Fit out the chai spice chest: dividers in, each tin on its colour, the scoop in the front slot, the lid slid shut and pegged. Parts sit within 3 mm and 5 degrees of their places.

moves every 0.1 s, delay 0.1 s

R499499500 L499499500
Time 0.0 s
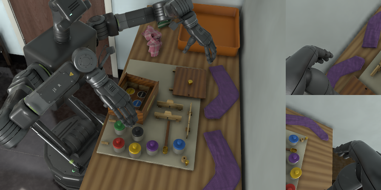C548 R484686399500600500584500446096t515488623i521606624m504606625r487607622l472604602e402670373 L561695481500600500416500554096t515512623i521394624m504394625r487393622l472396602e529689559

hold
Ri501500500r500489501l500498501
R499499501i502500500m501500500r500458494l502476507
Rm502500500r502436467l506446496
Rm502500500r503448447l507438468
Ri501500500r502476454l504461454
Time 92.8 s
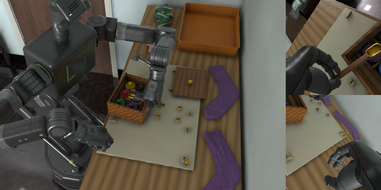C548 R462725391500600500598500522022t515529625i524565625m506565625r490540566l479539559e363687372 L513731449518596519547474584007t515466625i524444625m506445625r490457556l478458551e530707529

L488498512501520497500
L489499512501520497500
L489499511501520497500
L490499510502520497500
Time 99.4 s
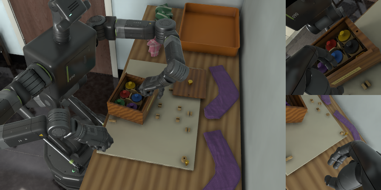C548 R462725391500600500598500522022t515529625i524565625m506565625r490540566l479539559e363687372 L514738463500600500593500463045t515483624i524423625m506423625r490459565l478461559e530696526

L500518501
L500514502
L500510502
L500505501
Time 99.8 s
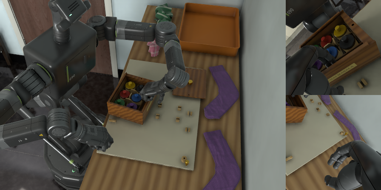C548 R462725391500600500598500522022t515529625i524565625m506565625r490540566l479539559e363687372 L515745463500600500593500463045t515483624i524423625m506423625r490459565l478461559e530700526

L499503501
hold
L498501502
L498501503
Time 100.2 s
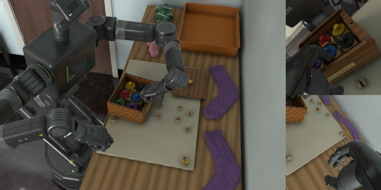C548 R462725391500600500598500522022t515529625i524565625m506565625r490540566l479539559e363687372 L514747463500600500593500463044t515483624i524424625m506424625r490459565l478461559e530701526

L497501503
Lm500499501
hold
L499497502i500497501m500498501
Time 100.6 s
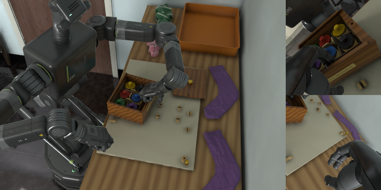C548 R462725391500600500598500522022t515529625i524565625m506565625r490540566l479539559e363687372 L514747464500600500593500463044t515483624i524425625m506424625r490459565l478461559e530701527

L499493501
L499492501
Li500501500
Lm500501499
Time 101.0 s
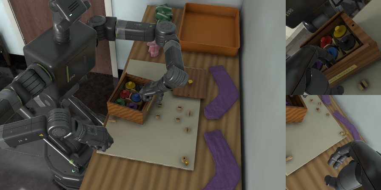C548 R462725391500600500598500522022t515529625i524565625m506565625r490540566l479539559e363687372 L513745464500600500593500463046t515483624i524422626m506422626r490459565l478461559e530700527

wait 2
L503500500
L505502500
L503504500
L501505501
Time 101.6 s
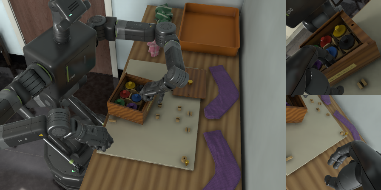C548 R462725391500600500598500522022t515529625i524565625m506565625r490540566l479539559e363687372 L515745464500600500593500463045t515483624i524423626m506423625r490459565l478461559e530700526

L500504501
L499502501
L499502501
L498502502e500497500
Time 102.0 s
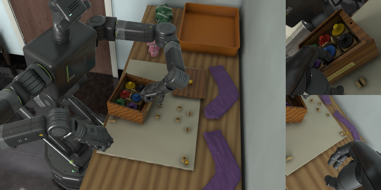C548 R462725391500600500598500522022t515529625i524565625m506565625r490540566l479539559e363687372 L515747463500600500593500463045t515483624i524424626m506423625r490459565l478461559e530701526

L498502502i500499500
L498502502
L498502502
L499501502i500497500
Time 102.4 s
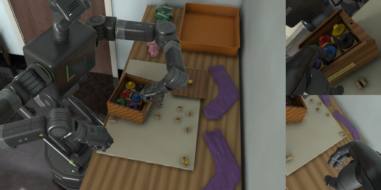C548 R462725391500600500598500522022t515529625i524565625m506565625r490540566l479539559e363687372 L514747464500600500593500463044t515483624i524425625m506423625r490459565l478461559e530700526

L499497502i500496500
L499493502i500495500
L499493502i500498500
Li500501500
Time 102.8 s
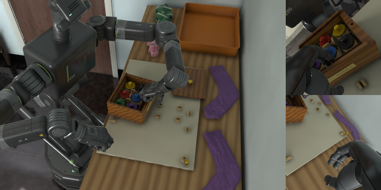C548 R462725391500600500598500522022t515529625i524565625m506565625r490540566l479539559e363687372 L514746464500600500593500463045t515483624i524422625m506424625r490459565l478461559e530700527

L500498501
hold
hold
L503498510496500502500
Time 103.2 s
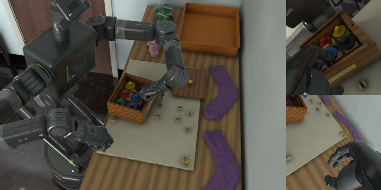C548 R462725391500600500598500522022t515529625i524565625m506565625r490540566l479539559e363687372 L514745464500600500593500463045t515483624i524423625m506424625r490459565l478461559e530699527

L507498520491500503500
L510498527488500504500
L511498527488500505500
L510499523490500505500
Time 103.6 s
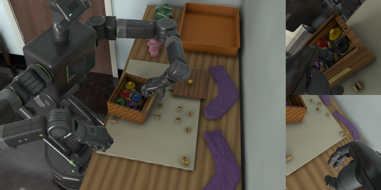C548 R462725391500600500598500522022t515529625i524565625m506565625r490540566l479539559e363687372 L516744470497599490593499463045t515483624i524423625m506424625r490459565l478461559e532701537

L508501519491500504500e499504528
L504504512
L501506505498500501500
L498505502
